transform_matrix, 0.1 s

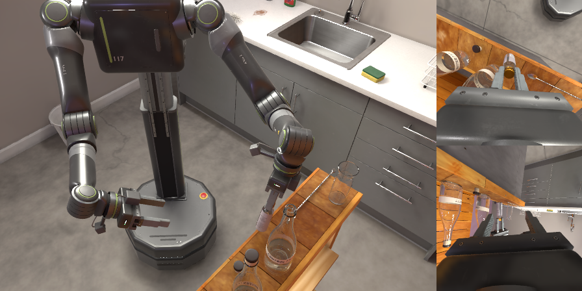R 618 92 111, -13 88 -46, -95 -25 -20, 70. L 612 388 137, 14 -21 -97, -87 44 -22, 22. Camera 1189 223 937, -71 3 -71, 3 100 0
right matrix: 0.288 -0.949 -0.132 0.618 -0.414 -0.247 0.876 0.092 -0.864 -0.198 -0.464 0.111; gripper: 0.070
left matrix: -0.468 -0.872 0.140 0.612 -0.875 0.436 -0.208 0.388 0.121 -0.220 -0.968 0.137; gripper: 0.022

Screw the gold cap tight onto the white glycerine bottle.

right matrix: 0.288 -0.948 -0.132 0.619 -0.413 -0.247 0.876 0.093 -0.864 -0.198 -0.463 0.111
left matrix: -0.480 -0.872 0.096 0.618 -0.874 0.467 -0.133 0.439 0.071 -0.147 -0.987 0.137; gripper: 0.001
